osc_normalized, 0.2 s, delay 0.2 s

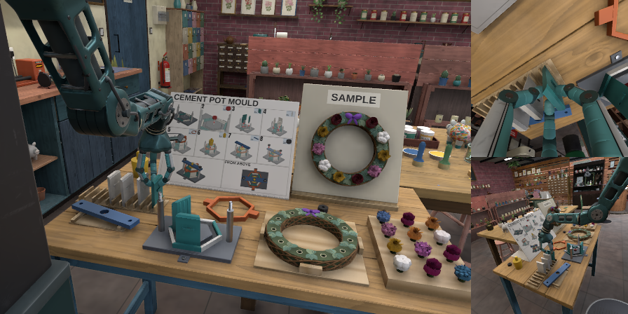R 516 15 84, -14 1 -99, -89 -43 12, 18, tips 0 -17 152, 17 10 153, -14 8 152. Base. Camera -337 -325 520, 92 11 -37, 14 -99 4

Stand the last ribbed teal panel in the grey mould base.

[0.000, -0.002, 0.120, 0.000, 0.000, 0.000, 1.00, 0.000, 0.000, 0.000, 0.000, 0.000, 0.000, -0.013, 0.010, 0.017, 0.000, 0.000, 0.000]
